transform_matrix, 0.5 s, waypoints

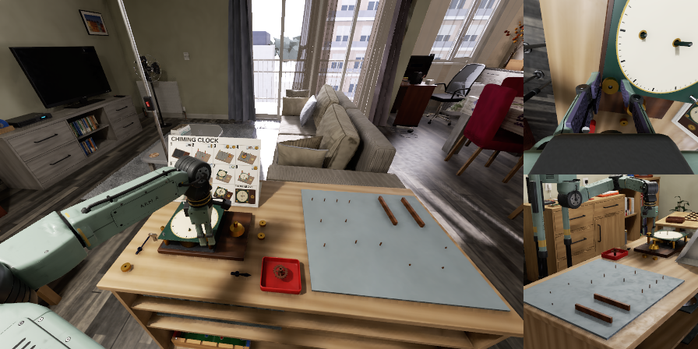R 681 90 92, 0 0 -100, 100 -8 0, 33. Base. Camera 243 -14 606, 82 -13 -56, -16 -99 0
matrix: 0.077 0.997 -0.002 0.681 0.997 -0.077 -0.003 0.090 -0.003 -0.002 -1.000 0.092; gripper: 0.033
base: 0.000 0.000 0.000

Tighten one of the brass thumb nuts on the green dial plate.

matrix: 0.083 0.997 -0.002 0.681 0.997 -0.083 -0.003 0.090 -0.003 -0.002 -1.000 0.093; gripper: 0.018
